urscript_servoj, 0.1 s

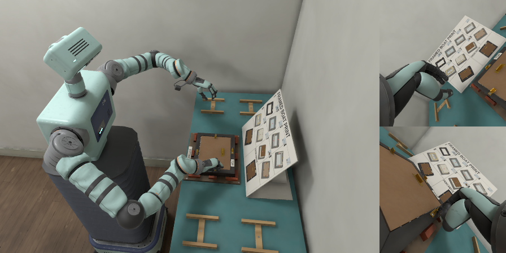R joints 59 41 -71 98 19 -53 88, 568 -40 41, 39 17 -91, 82 38 42, 0, tips 18 37 68, 14 42 105, 5 37 63. L joints 42 69 -25 127 65 -83 76, 512 241 222, 33 -5 -94, -93 14 -34, 21, tips 13 -22 104, 20 -56 106, 6 -56 105. Torso joints 281. Base. Camera 573 -752 1017, -12 70 -70, 99 12 -4
servoj([1.0332, 0.7072, -1.2448, 1.7036, 0.3251, -0.9205, 1.5438]) # right
rq_move(255) # right
set_thumb([0.018, 0.037, 0.068]) # right
set_index([0.014, 0.042, 0.105]) # right
set_middle([0.005, 0.037, 0.063]) # right
servoj([0.7330, 1.1973, -0.4357, 2.2137, 1.1397, -1.4478, 1.3185]) # left
rq_move(188) # left
set_thumb([0.013, -0.022, 0.104]) # left
set_index([0.020, -0.056, 0.106]) # left
set_middle([0.006, -0.056, 0.105]) # left
set_torso([0.281])
set_base([0.000, 0.000, 0.0000])

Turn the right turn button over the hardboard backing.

servoj([1.0847, 0.7351, -1.3045, 1.6791, 0.3327, -0.7138, 1.4240]) # right
set_thumb([0.019, 0.037, 0.068]) # right
set_index([0.015, 0.040, 0.105]) # right
servoj([0.7278, 1.2014, -0.4318, 2.2152, 1.1399, -1.4425, 1.3164]) # left
set_base([0.000, 0.000, 0.0007])
